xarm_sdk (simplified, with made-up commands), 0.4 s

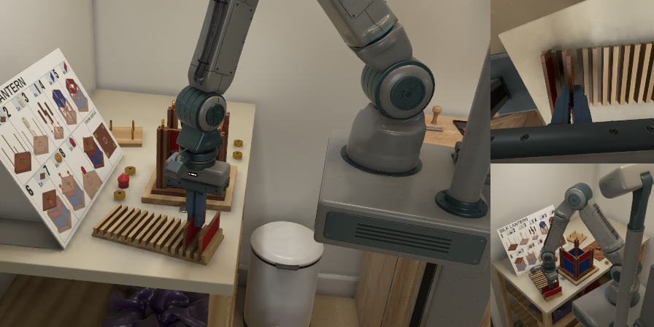R 395 198 64, 0 0 -100, 100 -9 0, 4. Base. Camera 171 1045 619, 14 -89 -44, -98 -20 8
arm.set_servo_cartesian([395.0, 197.8, 63.5, 179.8, -0.1, 84.6])
arm.set_gripper_position(30)
base.move(0.0, 0.0, 0.0)

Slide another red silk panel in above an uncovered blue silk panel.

arm.set_servo_cartesian([415.9, 161.2, 150.2, 180.1, -0.3, 87.0])
arm.set_gripper_position(0)
